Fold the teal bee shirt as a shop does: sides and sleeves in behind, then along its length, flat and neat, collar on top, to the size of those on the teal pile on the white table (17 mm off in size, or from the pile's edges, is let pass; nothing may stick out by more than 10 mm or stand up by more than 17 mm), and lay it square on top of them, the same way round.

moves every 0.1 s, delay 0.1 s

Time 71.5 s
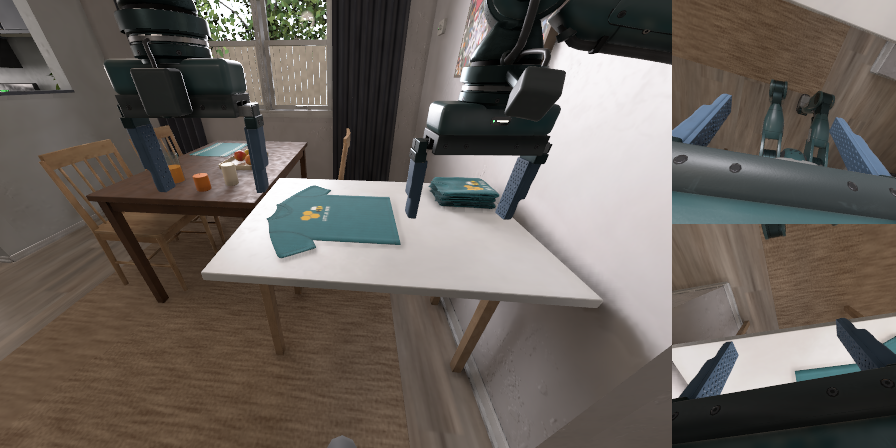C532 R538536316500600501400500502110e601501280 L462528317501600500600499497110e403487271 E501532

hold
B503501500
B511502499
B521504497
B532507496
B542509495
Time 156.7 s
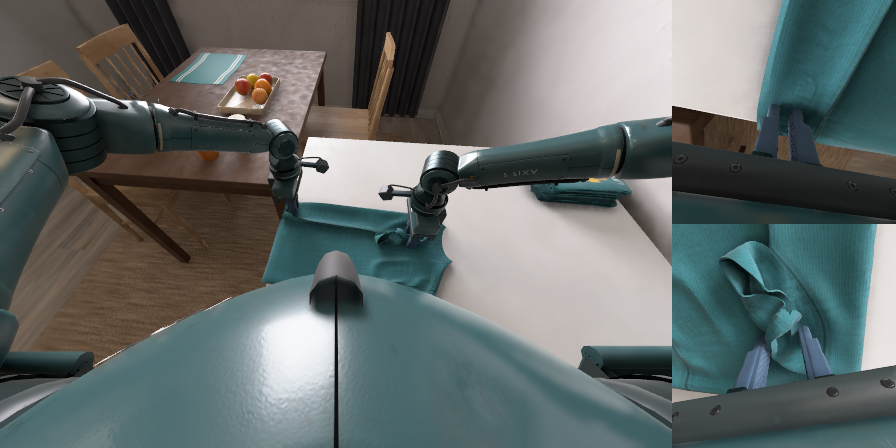C554 R545624330500600500509500600033e603533299 L471624354500600500490500400011e418538312 E500554

R501501512 L501501506
R502501511 L501501505
R501500508 L500501504
R501500505 L500500503
hold
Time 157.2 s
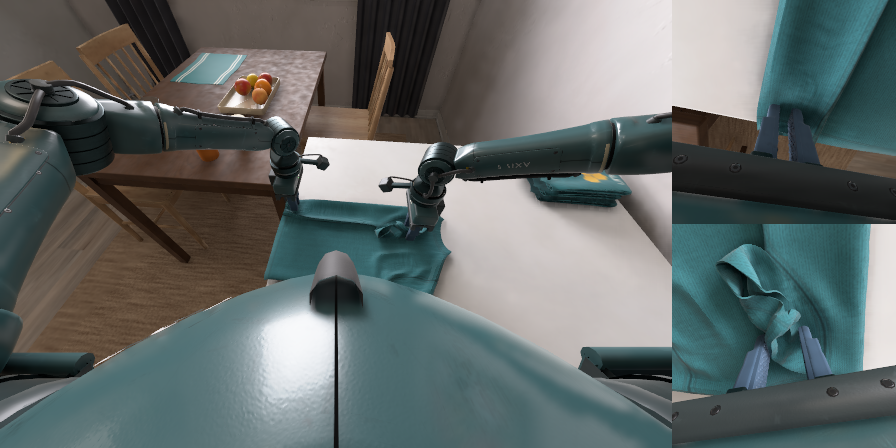C554 R546624335500600500509500600033e602534300 L471624356500600500490500400011e419538312 E500554

R500501501 L500501501
L500501501
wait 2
R500498500 L500500500
R500496500 L499498500
R500494500 L499497501
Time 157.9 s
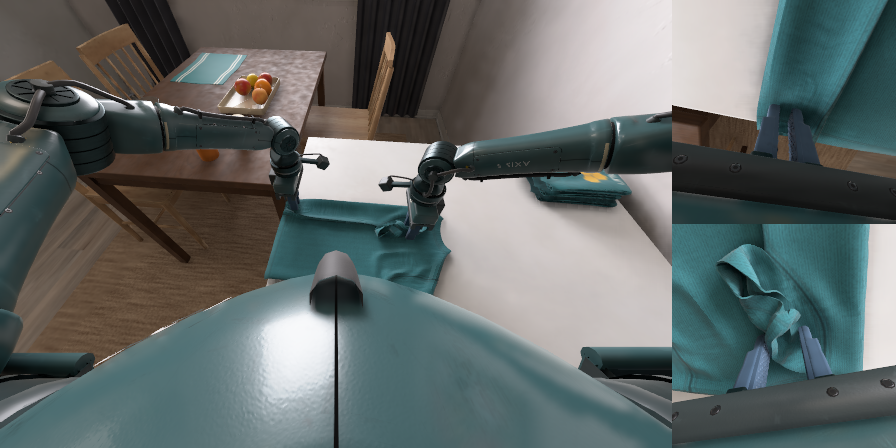C554 R545623335500600500509500600033e602534300 L471624357500600500490500400011e419538312 E500554

R501492500 L499496500
R502490500 L498497499
R502489500 L497499497
R503489499e503492497 L497501493
R504490498e504491496 L498501490
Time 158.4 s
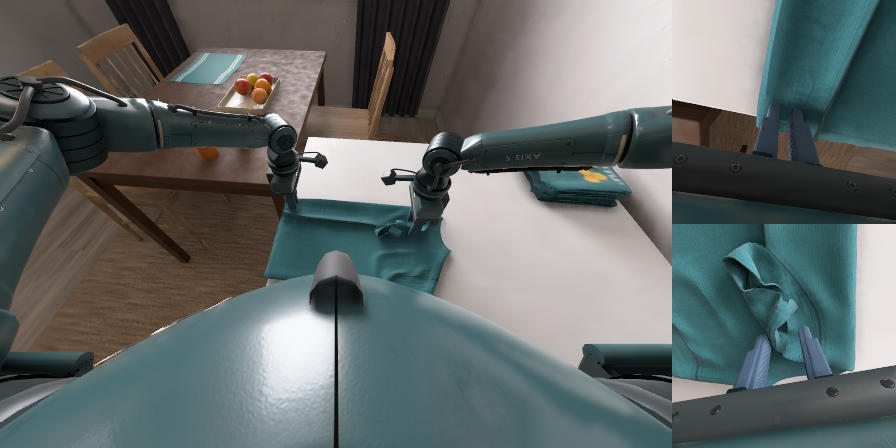C554 R547617335500600500509500600033e604530299 L470623355500600500490500400011e417537311 E500554

R504490498 L498500489
R505490498 L498500489e494494499
R505490498 L498500490
R504490497 L498500490
R504491497 L498500490
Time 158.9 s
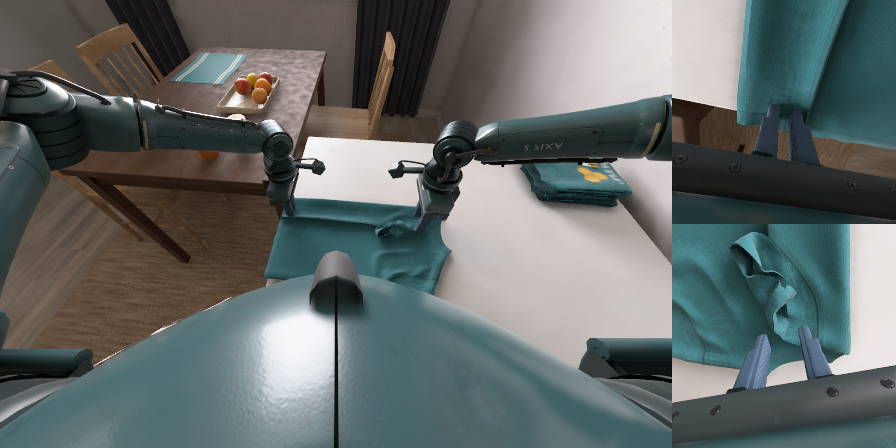C554 R549612334500600500509500600033e606527296 L469623350500600500490500400011e414535310 E500554

R504492498 L498500491
R503494498 L499500493
R502496499 L499500495
R501498500 L499500497
R500499500
